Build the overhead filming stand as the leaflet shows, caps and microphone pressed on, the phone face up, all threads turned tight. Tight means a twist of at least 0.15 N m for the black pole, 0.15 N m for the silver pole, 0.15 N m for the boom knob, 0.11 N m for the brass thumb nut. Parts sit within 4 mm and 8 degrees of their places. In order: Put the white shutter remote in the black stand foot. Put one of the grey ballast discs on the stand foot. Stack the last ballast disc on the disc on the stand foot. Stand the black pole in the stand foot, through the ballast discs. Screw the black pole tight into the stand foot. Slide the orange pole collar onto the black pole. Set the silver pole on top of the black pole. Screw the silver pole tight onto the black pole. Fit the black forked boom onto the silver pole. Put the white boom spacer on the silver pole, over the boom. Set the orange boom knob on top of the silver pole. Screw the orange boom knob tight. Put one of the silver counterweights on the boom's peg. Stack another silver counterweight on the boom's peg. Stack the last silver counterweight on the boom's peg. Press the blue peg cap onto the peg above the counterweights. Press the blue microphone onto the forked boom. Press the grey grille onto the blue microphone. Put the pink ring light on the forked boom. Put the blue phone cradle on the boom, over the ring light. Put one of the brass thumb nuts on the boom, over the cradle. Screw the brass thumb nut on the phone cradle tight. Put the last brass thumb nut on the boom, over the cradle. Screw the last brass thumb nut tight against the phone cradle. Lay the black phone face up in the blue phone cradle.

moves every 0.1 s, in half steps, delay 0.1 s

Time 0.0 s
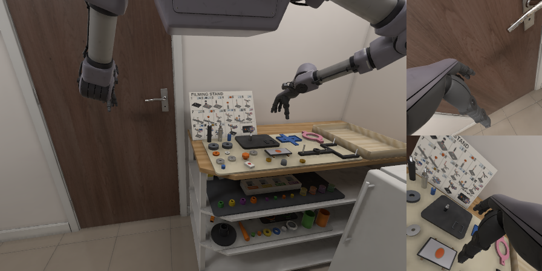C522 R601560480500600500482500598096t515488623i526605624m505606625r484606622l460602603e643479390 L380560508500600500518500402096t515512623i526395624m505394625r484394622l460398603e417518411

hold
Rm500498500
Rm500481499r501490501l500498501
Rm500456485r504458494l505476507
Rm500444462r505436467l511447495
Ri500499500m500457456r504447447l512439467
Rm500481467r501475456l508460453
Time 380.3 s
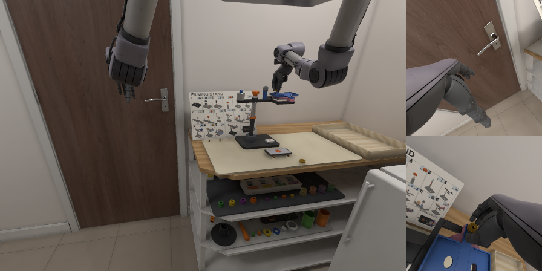C522 R610537526501600500486500599028t515524625i522568625m505568625r488541560l473539554e611508423 L412545492500600500518500402096t515512623i526395624m505394625r484394622l460398603e450503395

R500498500500390503500r500499504
R502498499500390503500r500500503l500499504
R502498499500388503500r500500502
R501496502498392501500
R501496502498408501500
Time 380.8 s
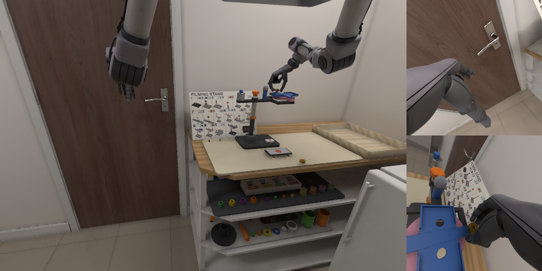C522 R610537525501600501409501541028t515525625i522568625m505568625r489540566l473538559e624496436 L412545492500600500518500402096t515512623i526395624m505394625r484394622l460398603e450503395

R499496498500444503500
R499496498498478501500
hold
hold
hold
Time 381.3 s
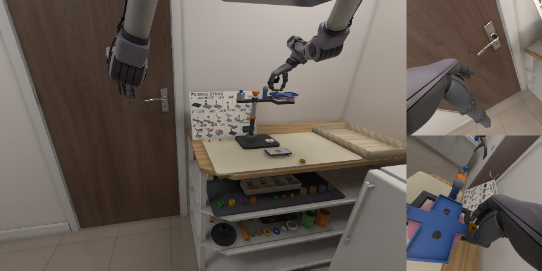C522 R610537525500600500400500508028t515525625i522568625m505568625r489540566l473538560e619486448 L412545492500600500518500402096t515512623i526395624m505394625r484394622l460398603e450503395

hold
Rt500505500i500497500m500497500
Rt500506500i500495500m500496500
Rt500506500m500496500
Rt500500499i500495500m500496500
Rt500500499i500495500m500496500
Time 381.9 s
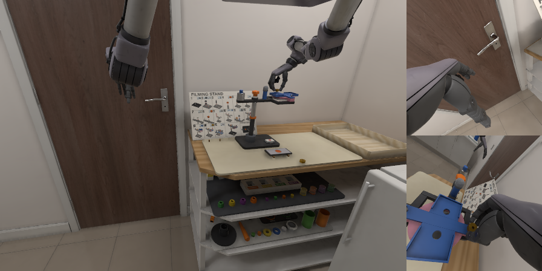C522 R610537525500600500400500508020t515528625i522564625m505564625r489540566l473538560e619486449 L412545492500600500518500402096t515512623i526395624m505394625r484394622l460398603e450503395

Ri500495500m500495500
Rt500504500i500499500m500500499
Rt501511498i500498499m500499499r500500498l500500499
Rt501516496i500496498m500496498r500500497l500500497
Rt501516496i500494498m500494498
R498500501500520500500i499492498m500493498r500500497
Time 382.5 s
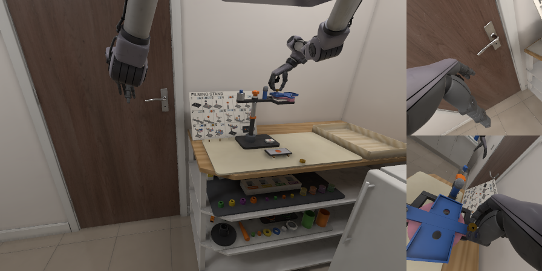C522 R610537525500600500400500508018t515529624i522562625m505563625r489540564l473538558e619486448 L412545492500600500518500402096t515512623i526395624m505394625r484394622l460398603e450503395

R498500501500558500500r500500497l500500498
R498502501500588500500t502515496l500500498
R500502500501604502500r500500497l500500498
R501500502503610500500l500500498
R498500501502614499500r500501497l500501498
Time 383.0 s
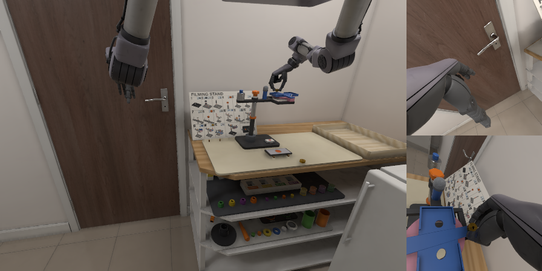C522 R610537526500600499426500567017t515530624i522562626m505562625r489540560l473538555e623500430 L412545492500600500518500402096t515512623i526395624m505394625r484394622l460398603e450503395

R500502503502614499500
R501502502502612499500m500493497r500501498l500501498
R501500502502612499500
R501500502500612500500
R501502502499612498500i499492497r500501499l500501499
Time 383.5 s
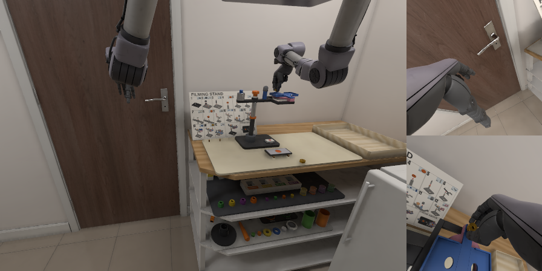C522 R610537526499600500508500600017t515530625i522562626m505562625r488541557l473539552e609508423 L412545492500600500518500402096t515512623i526395624m505394625r484394622l460398603e450503395

R501502502497612497500
R503500500497612497500
R503500500499614498500
R502500499499606498500
R502500499499600498500
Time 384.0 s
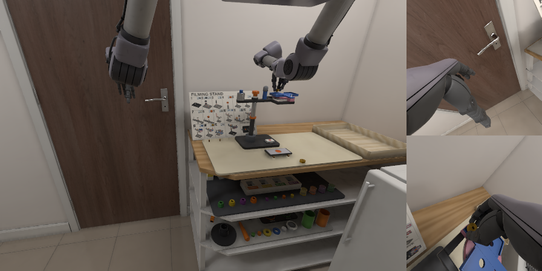C522 R610537526499600500590501544017t515529625i522561625m505562625r488542556l472540551e590502434 L412545492500600500518500402096t515512623i526395624m505394625r484394622l460398603e450503395

R502500499499578498500
R502498499499538498500
hold
hold
hold
